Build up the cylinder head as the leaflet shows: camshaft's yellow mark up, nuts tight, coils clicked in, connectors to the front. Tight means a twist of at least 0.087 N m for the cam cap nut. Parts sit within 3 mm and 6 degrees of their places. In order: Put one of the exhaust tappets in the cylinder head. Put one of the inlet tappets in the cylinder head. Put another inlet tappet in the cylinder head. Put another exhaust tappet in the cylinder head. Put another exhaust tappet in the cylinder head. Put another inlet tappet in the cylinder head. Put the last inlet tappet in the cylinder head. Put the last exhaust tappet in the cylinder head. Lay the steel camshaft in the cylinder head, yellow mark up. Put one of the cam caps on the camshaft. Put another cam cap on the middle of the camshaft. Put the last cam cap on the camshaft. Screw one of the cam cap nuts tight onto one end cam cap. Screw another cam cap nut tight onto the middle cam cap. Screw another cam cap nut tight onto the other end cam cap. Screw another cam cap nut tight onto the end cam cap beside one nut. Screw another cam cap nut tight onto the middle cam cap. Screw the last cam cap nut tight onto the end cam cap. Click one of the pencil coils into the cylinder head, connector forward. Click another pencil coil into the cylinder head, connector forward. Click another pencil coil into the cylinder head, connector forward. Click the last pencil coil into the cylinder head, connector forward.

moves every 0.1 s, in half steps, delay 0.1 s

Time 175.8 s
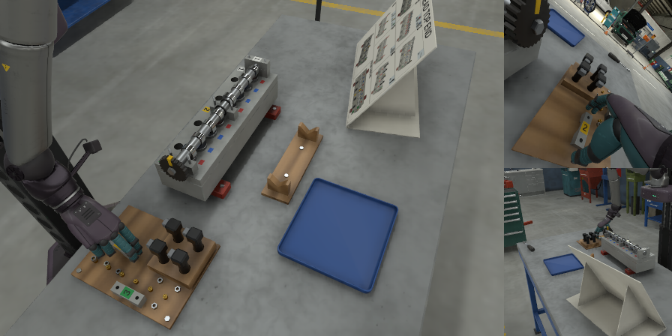C550 R424670345500600500583500445082t515498625i524595625m506595625r490540566l478539560e430538373

hold
R498500499t500504500i500494500m500495500
hold
Rt500504500i500494500m500495500
Rt500504500i500494500m500495500
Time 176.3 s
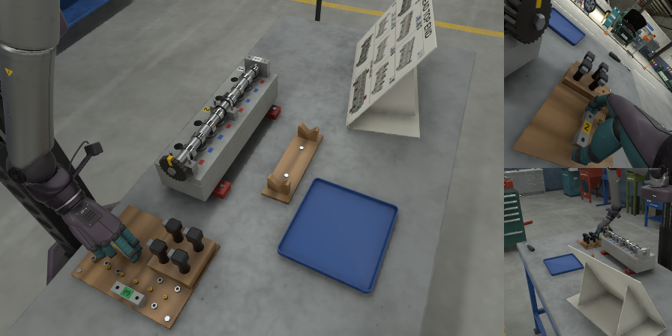C550 R423670345500600500583500444072t515502625i524589625m506590625r490540566l478539560e430538373

Rt500504500i500494500m500495500
Rt500504500i500494500m500495500
Rt500499500i500499500m500495500
Rm500495500
Rt500507500i499496500m500498499l501500499
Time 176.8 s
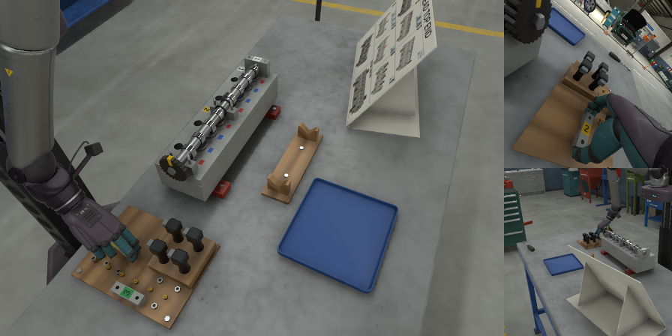C550 R423670345500600500583500444066t515503625i524584625m506584626r490540566l478539560e430538373

Rt501517500i499492500m500496499r500500497l501500497
Rt501524499i499490500m500493499
Rt501522499m500491499r500500497l501500497
Ri499488499m500490498r500500497l501500497
hold
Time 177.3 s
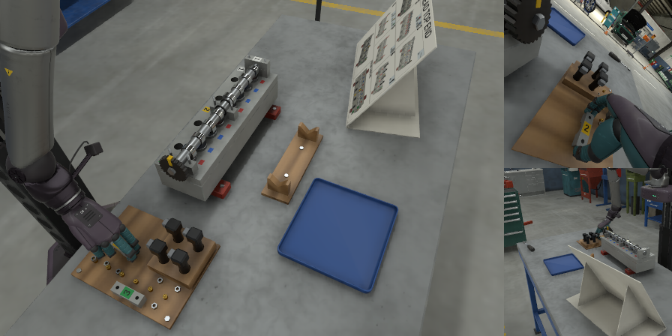C550 R423670345500600500583500444063t515506625i524584626m506584625r490540561l479539555e430538373

Rr500500497l500500498
Rt501521498r500501497l500500498
hold
R498484501r500501498l500501498
R498460501
R498424501
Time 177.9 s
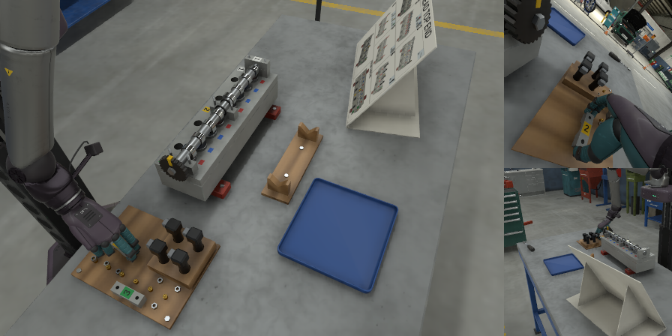C550 R423668345500600500583500444063t515506625i524583625m506584625r490541558l479540552e429536373

R499394502r499501499l500501499e474392530
R504374507500498500500e464372544
R513368520
R525374538500496500500r500502499l500501499
R539384556500496500500
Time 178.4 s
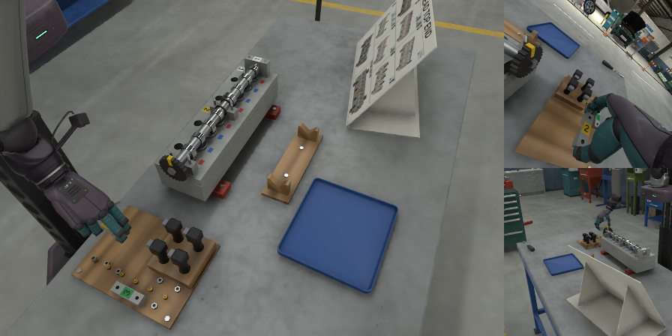C550 R425646347500600500584500445063t515506625i524583625m506584625r490541557l478541551e422510383

R552400571500496500500
R562416586500496500500
R568436598500494500500
R572458605500494500500
R572478612500494500500
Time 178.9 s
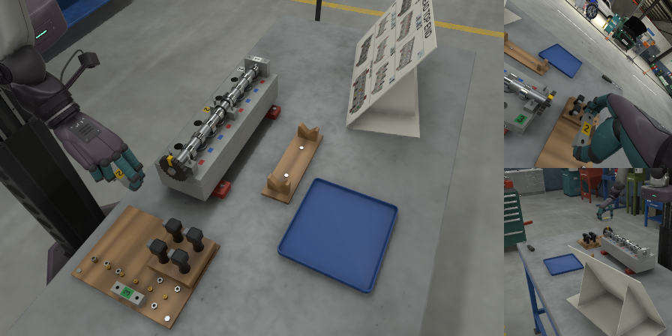C550 R437627363500600500585500448063t515506624i524583625m506584625r490543556l478542551e412491405

R576492615e506498611
R575498617500494500500e508508612
R575502617e506512613
R573502616500494500500e501516610
R574502614e497520609
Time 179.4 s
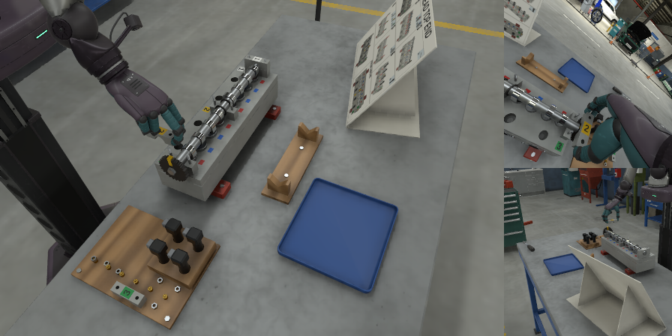C550 R454626388500600500587500451063t515506624i524583625m506584625r490543556l478542551e413492428

R574500614501496498500e491522605
R574500614501496498500e488526604
R572504614501494498500e489534600
R569514609
R557526591500496500500
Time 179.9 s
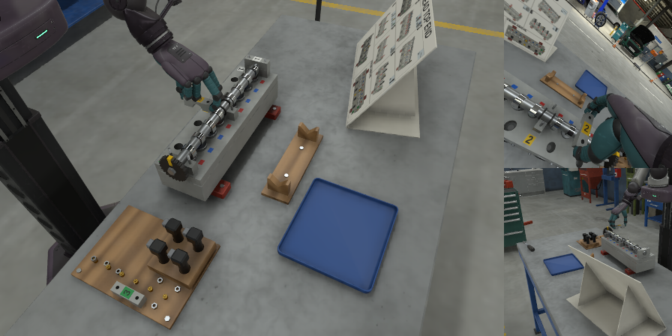C550 R470626412500600500589500454063t515506624i524583625m506584625r490543556l478542551e411498450

R537538565
R519538538
R506524516
hold
hold
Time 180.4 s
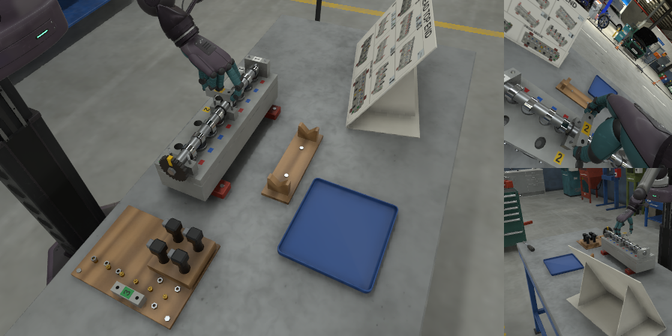C550 R477633423500600500589500455063t515506624i524583625m506584625r490543556l478542551e413506459

hold
R501502498502502499500
R501504496505504497500
hold
hold
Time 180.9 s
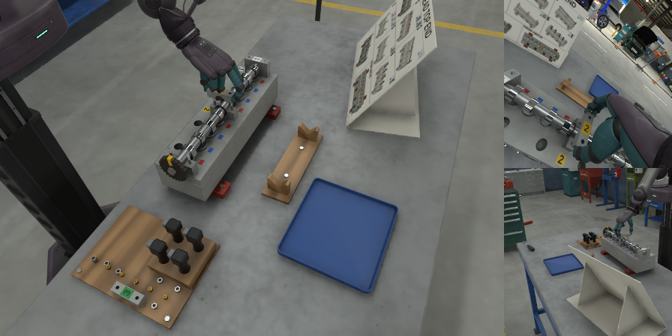C550 R478634423501600502589500454063t515506624i524583625m506584625r490543556l478542551e415506457

R498498499
hold
R498498499
hold
hold
hold
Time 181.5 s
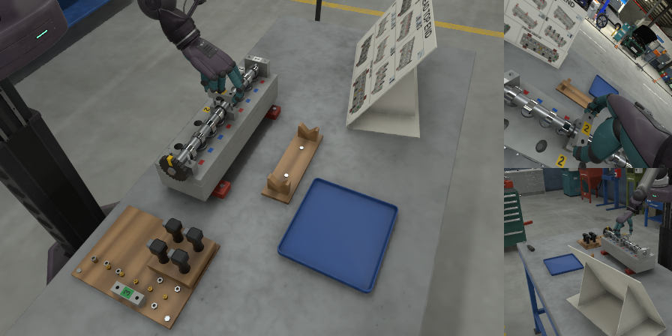C550 R478634423501600502589500454063t515506624i524583625m506584625r490543556l478542551e415506457

R496498499
hold
R497498497
hold
hold
R496498499
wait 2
R496498501
hold
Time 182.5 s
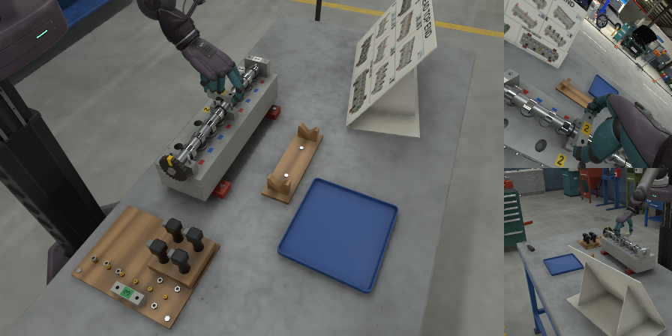C550 R478634423501600502589500454063t515506624i524583625m506584625r490543556l478542551e415506457

R498502501
R498506499
R498510499
R497512497
R496512499
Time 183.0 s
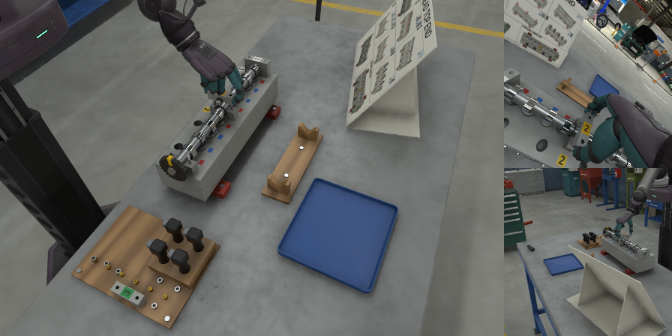C550 R478636423501600502589500454063t515506624i524583625m506584625r490543556l478542551e416507457

R496512499
R498512499
R498512499
R498512499
R496512499
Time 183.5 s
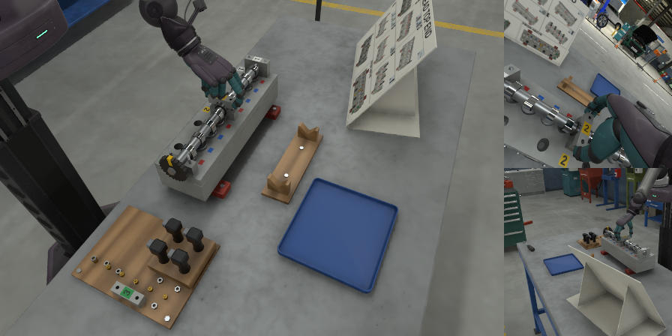C550 R478639423501600502589500454063t515506624i524583625m506584625r490543556l478542551e417510458

R496514499
R496512499
R498508499
hold
hold
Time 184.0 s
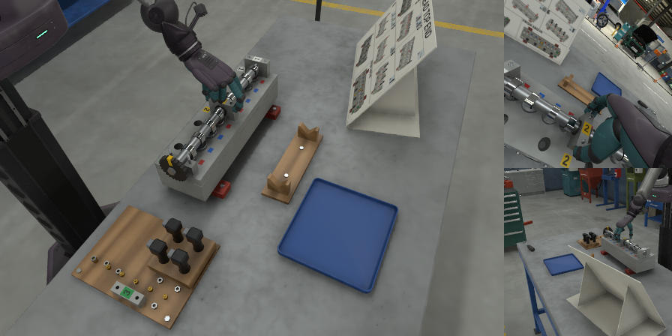C550 R478641423501600502589500454063t514505624i524583625m506584625r490543556l478542551e419512458

Rt500516499i500492499m500493499
Rt500505500i500497500m500498500
Rt500499500i500501500m500501500
Rt500497500i500503500m500503500
Rt500495500i500505500m500505500
Rt501491500i500512500m500511500r500498504l500498504
Rt501495500i500509500m500509500r500499503l500499503
Rt500499500m500505500r500498507l501498506
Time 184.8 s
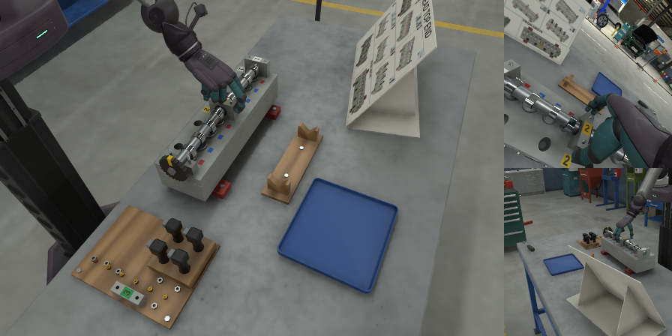C550 R478641423501600502589500454083t515496624i524595625m506595625r490542559l478541553e419512458

Rt500502500r500500504l501500503
Rr500500504l500500503
Rr500500502l500500502
Rr500500502
R496492499t500501500i500499500r500499502l501499502
R496470499t500507501i500497501m500497500
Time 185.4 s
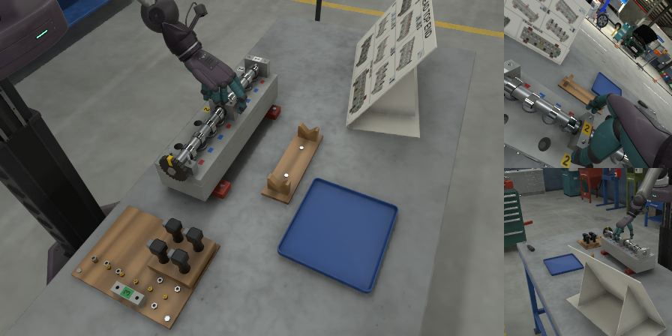C550 R478641423501600502589500454081t515499624i524595625m506595625r490541565l479539559e419512458

R495442495t500501500i500499500m500499500
R489422481500504500500t500507500i500496500m500496500r500500499
R481422462500510500500t500499499i500499499m500499500r500500501
R477442453500524500500t500505500i500498500m500496500r500500499
R476468448500536500500t500496500i500501500m500501500r500500501
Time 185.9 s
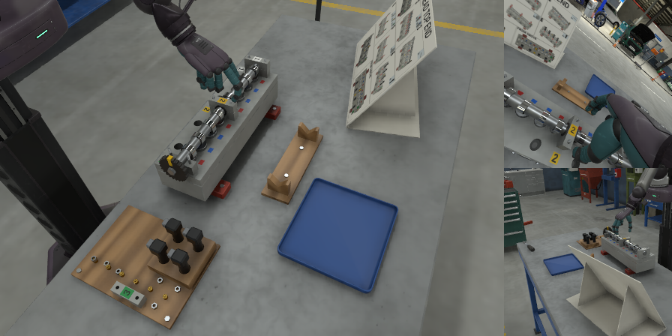C550 R475627417501600502585500447072t515505624i524592625m506591625r490540565l479539559e411501455

R473488444500546500500t500497500i500501500
R468498434499548502500
R464500425499550502500
R463500420499550502500
R462500422500550500500
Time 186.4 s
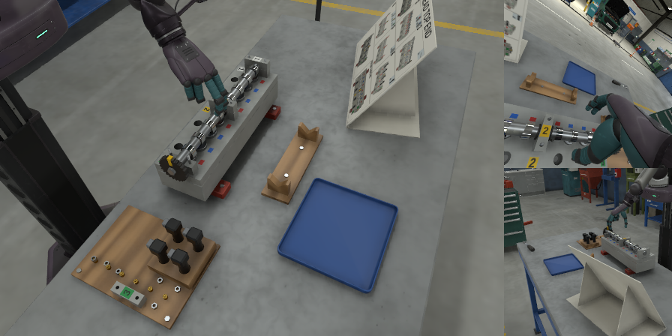C550 R469627403501600502560501420077t515501624i524593625m506593625r490540566l479539559e410506463

R462500422498548499500
R462500422498548499500
R462500422499548502500
R463500420499548502500
R463500420500548500500
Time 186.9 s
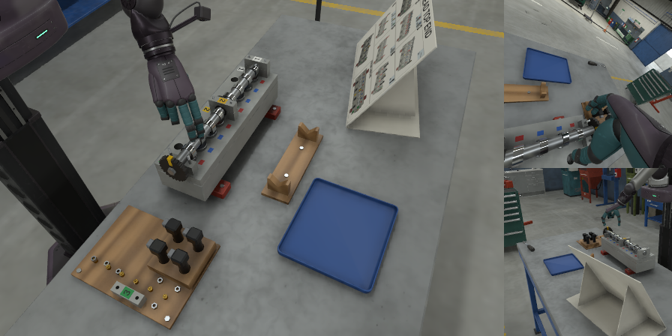C550 R462627388501600501532501405077t515501624i524593625m506593625r490540566l479539559e414513465

R463500420500550500500
R462500422500550500500
R464500423499550502500
R464500423499548502500
R462498422499548502500
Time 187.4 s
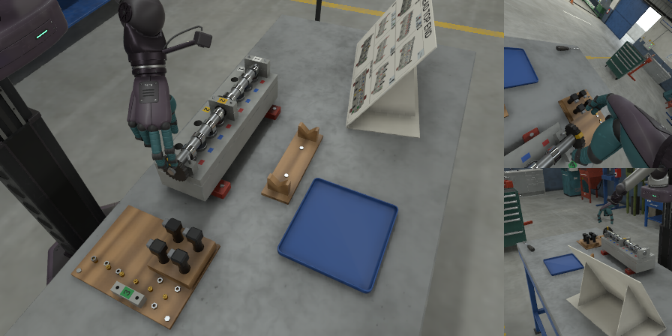C550 R455627371501600501495501400077t515501624i524593625m506593625r490540566l479539559e422522463

R462500422500548500500
R462500422500548500500
R462500422500548500500
R464500423499548502500
R464500425499550502500
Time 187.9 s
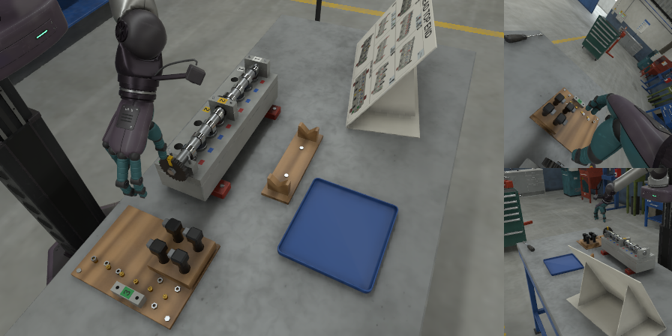C550 R447627355501600501461501408077t515501624i524593625m506593625r490540566l479539559e431530453

R466502431499550502500
R470506439500548500500
R475508446500548500500
R476512450500548500500
R479516453500548500500
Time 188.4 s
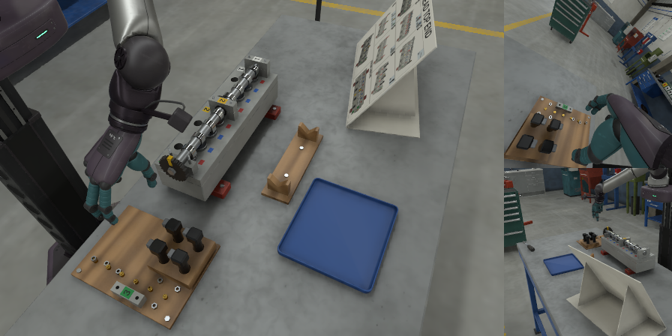C550 R442629342500600500430500428077t515501624i524593625m506593625r490540566l479539559e438538441

R479520453500548500500
R480520456500550500500
R480522458500550500500
R483524463500548500500
R484524467500548500500
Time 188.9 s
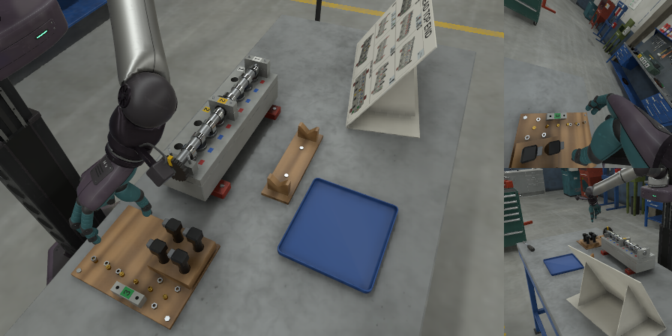C550 R438633333500600500409500458077t515501624i524593625m506593625r490540566l479539559e443546426

R485526469500548500500
R487526472500548500500
R489528472501548498500
R489526472501548498500
R489526472501550498500
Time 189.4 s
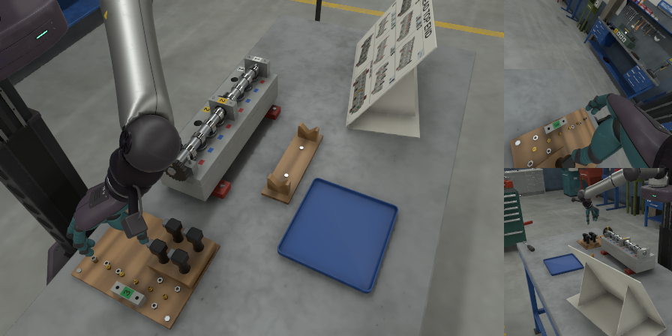C550 R436639327500600500400500493077t515501624i524593625m506593625r490540566l479539559e444553411

R488526474500550500500
R489526479500548500500
R490526481500548500500e489530431
R492522483501548498500
R492528483501546498500
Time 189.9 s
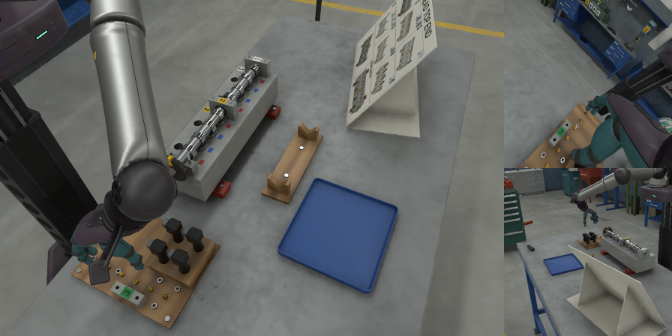C550 R434645322500600500404500529077t515501624i524593625m506593625r490540566l479539559e442558396

R490550481501536498500
R489578479500522500500
R492586483
R494574490500504500500
R497544497
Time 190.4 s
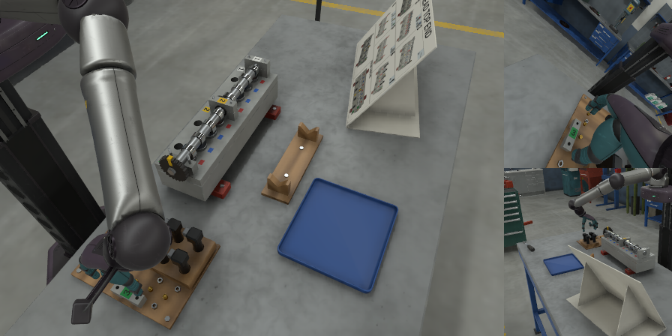C550 R433660318499600500411499545077t515501624i524593625m506593625r490540566l479539559e437567384

hold
R498504501501500498500
hold
hold
hold
hold
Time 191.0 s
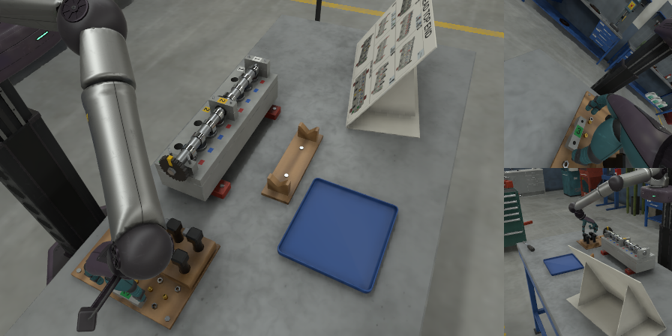C550 R433662319500600500411500545077t515501624i524593625m506593625r490540566l479539559e437569383

hold
R499500502
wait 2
R499518502e496522501
R499536504e492534498
R499548504500498500500e490538491
R499544502
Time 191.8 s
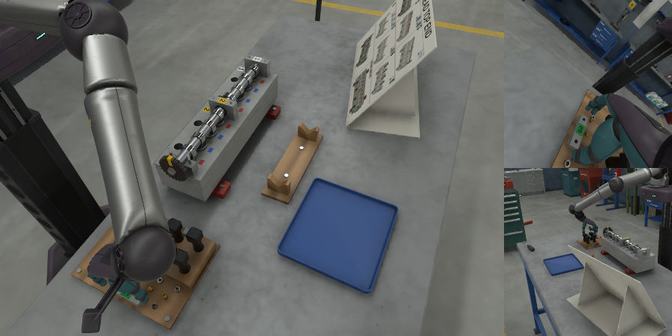C550 R433667319500600500411500545077t515501624i524593625m506593625r490540566l479539559e436573383

R499528502
hold
hold
Rt500505500i500494500m500495500
R498498499
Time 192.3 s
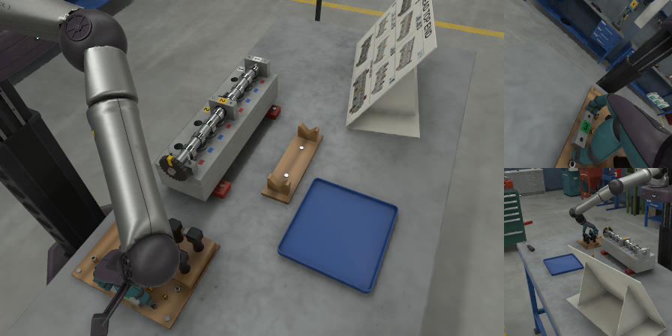C550 R433670319500600500410500544075t515502624i524591625m506592625r490540566l479539559e435575382

Rt500505500i500494500m500495500
Rt500505500i500495500m500495500
Rt500505500i500499500m500495500
Rt500499500m500495500
Rt500504500i500497500m500499500
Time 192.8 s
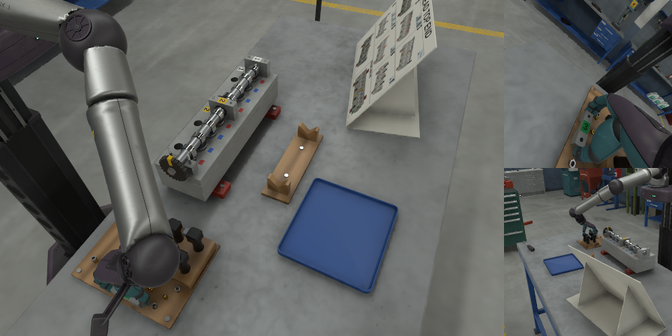C550 R433670319500600500410500544066t515505624i524586625m506585625r490540566l479539559e435575382

Rt500513500i499493500m500496499r500500497l500500498
Rt501522499i499490500m500492499
Rt501522498i499490499m500491498r500500497l501500497
Rt501522498i499488500m500490499r500500497
Ri499488499r500500497l501501498
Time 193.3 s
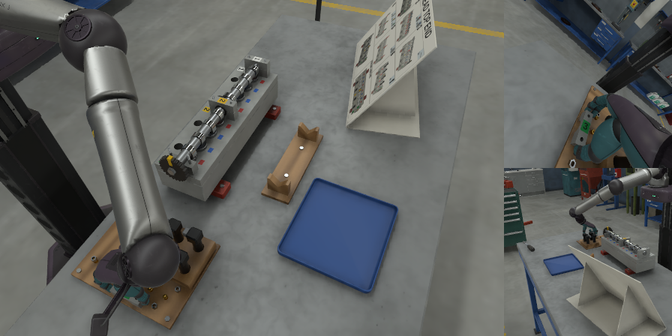C550 R433670319500600500410500544059t514510624i525587625m505581624r490540562l479539556e435575382

Rt502520498i498483499r500500497l500500498
Rt503520498i498482499m501498500r500500497l500500498
hold
Rt504520498m501499500r500501497l500501498
hold
R498484501
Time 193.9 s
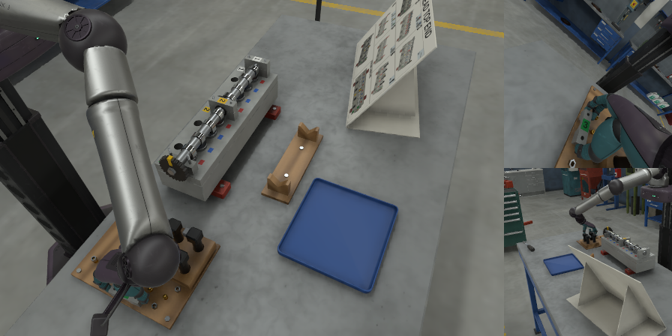C550 R433670319500600500410500544057t514511625i525587625m506577625r490541558l479540553e435575382

R498460501i497482499r499501499l500501499
R498424501
R498394501
R499382504500504500500r500501499l500501499e518432527
R501392511500512500500
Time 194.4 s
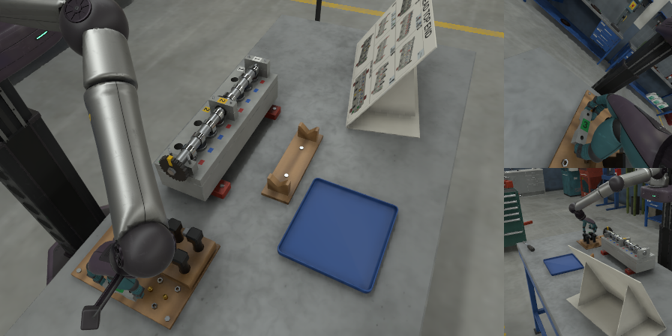C550 R433657319500600500410500544057t515511625i525587625m506577625r490542557l478541552e438564386

R502416515500524500500
R502444515500534500500
R501464511502542501500
R501476511502546501500t504520498r500501500
R501480511500548500500
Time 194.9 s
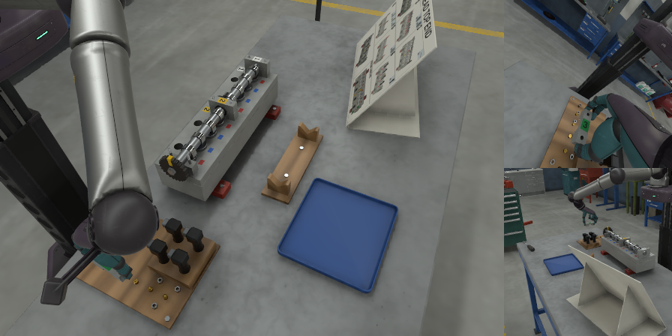C550 R434643322500600500422500562057t515511625i525587625m506577625r490542556l478542551e438556385

R501480513500548500500
R502478515500548500500
R502478515500548500500
R502480515500548500500t503520497i496481498m501500500e494484490
R502480515500548500500
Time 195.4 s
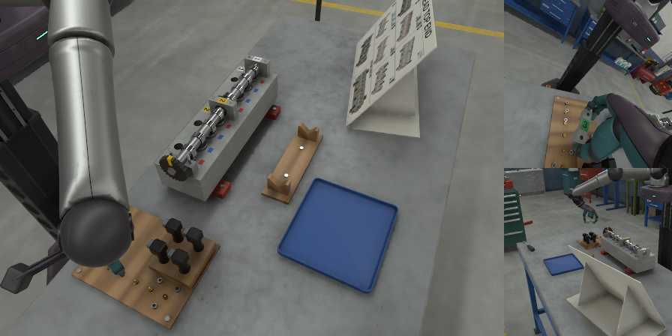C550 R435638325500600500448500586057t516511625i525587625m506577625r490543556l478542551e436552382

R502480515502544501500
R500484515502538499500i497482499e500500500
R497488512502534499500e512554524
R497488510501528498500
R500490508
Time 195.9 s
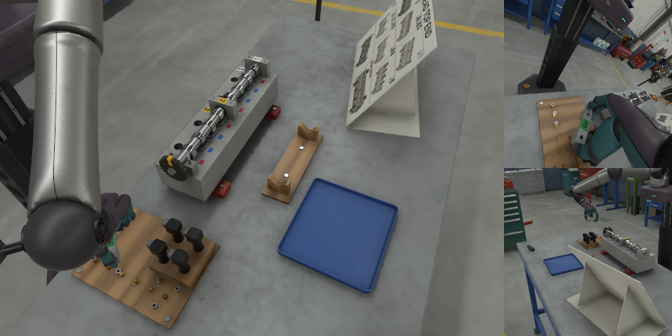C550 R435635328500600501478499598057t516511624i524588625m506578625r490543556l478542551e438556384

R500492506499508498500
hold
Rt501519498i498481499
R498500499
hold
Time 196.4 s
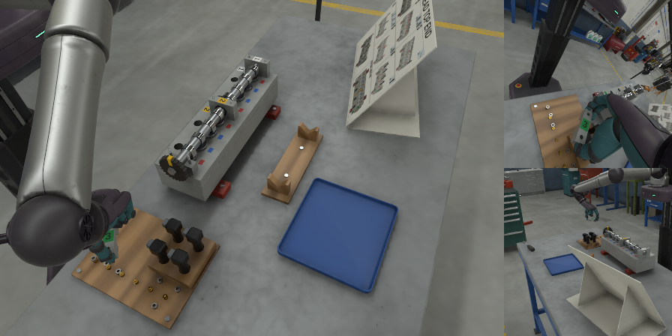C550 R436634328501600500482500598057t516511624i524588625m506578625r490543556l478542551e438556385

hold
R498498501500498500500
R497496503500490500500
R499494504500480500500
R498492506500468500500
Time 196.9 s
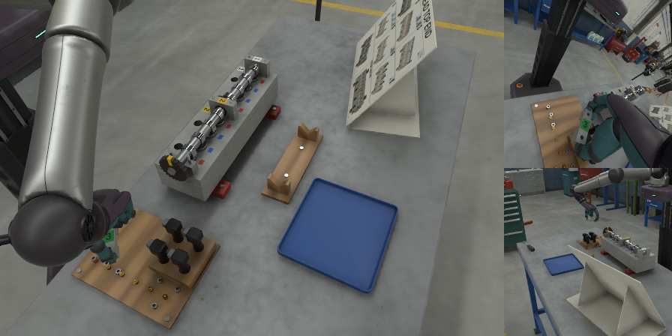C550 R436634328501600500477500597057t515511624i525588625m506578625r490543556l478542551e438556385

R500492508500460500500
R498490508500454500500
R500490508499452502500
R500490508499452502500
R499492510499452502500
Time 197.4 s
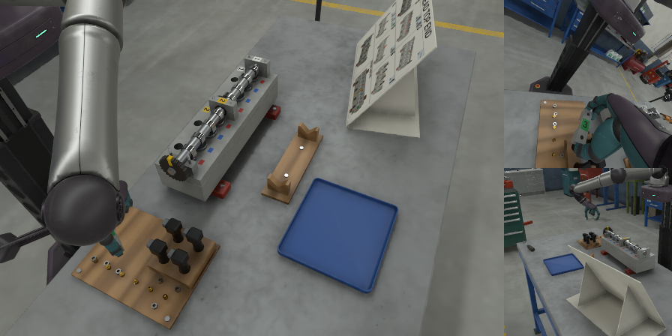C550 R436632330500600500447500585057t515511624i525588625m506578625r490543556l478542551e440556391

R499490510500452500500
R499490510500452500500
R501490511500452500500
R501490511500452500500e507482543
R501492513500452500500
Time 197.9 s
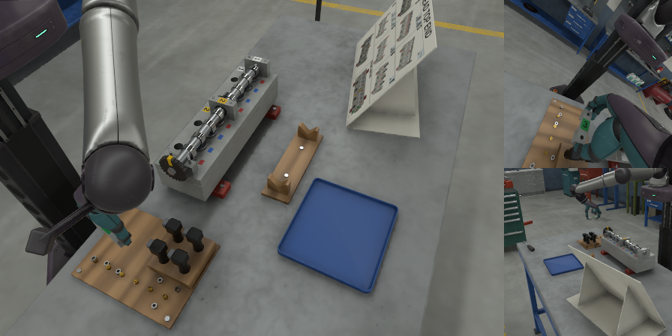C550 R437630332500600500418500558057t515511624i525588625m506578625r490543556l478542551e443556400

R501490513500452500500
R501490513499452502500
R501490513499452502500
R501492513500452500500
R501494513500452500500
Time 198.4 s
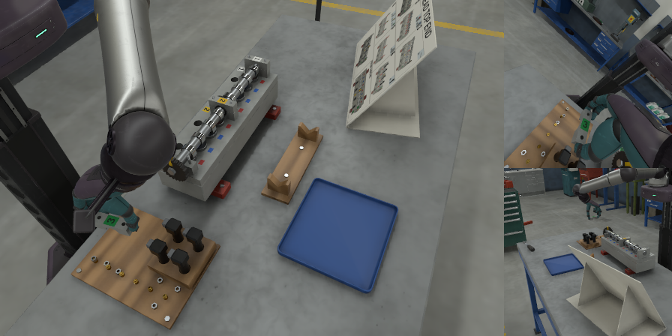C550 R437629335500600500403500526057t515511624i525588625m506578625r490543556l478542551e444553412

R501494513498452499500e501498558
R501494513498452499500e499500560
R501492513500452500500e497498559
R501492513500452500500e496496557
R501492513499452502500e494498563
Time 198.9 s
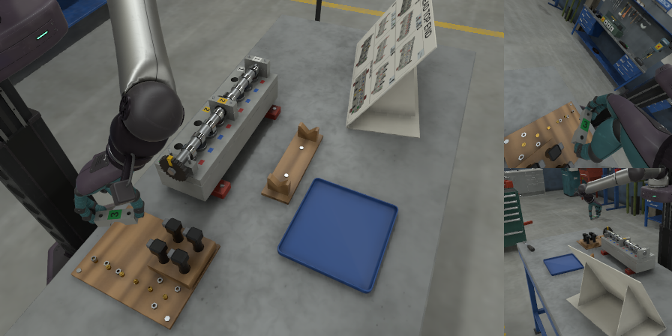C550 R438628337500600500400500493057t515511624i525588625m506578625r490543556l478542551e444552424

R500494515500452500500i496481498
R502496515500452500500
R502496517500452500500
R504496517500452500500
R504494517498452499500
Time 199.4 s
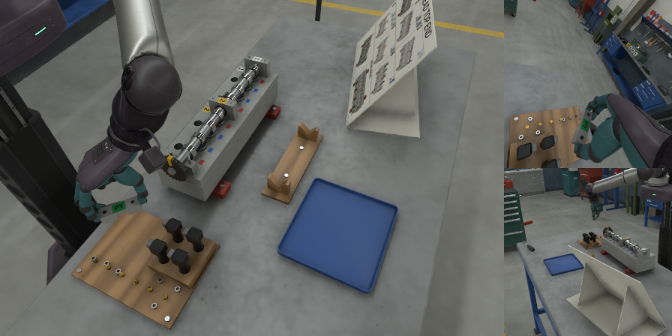C550 R439627341500600500410500455057t515511624i523588625m506578625r490543556l478542551e442549437

R504494517498452499500
R504494517500452500500
R504494517500452500500
R503496519500452500500e480482546
R503496519500452500500e478478546
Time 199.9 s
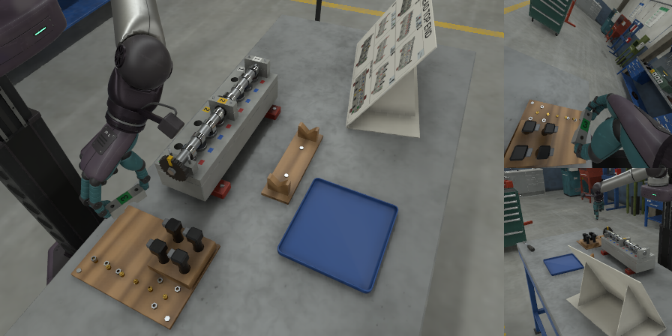C550 R440626345500600500429500429057t515511624i523588625m506578625r490543556l478542551e438544447

R505496522500452500500
R505494522500452500500
R505494522498452499500
R507496522498452499500
R507498522500452500500
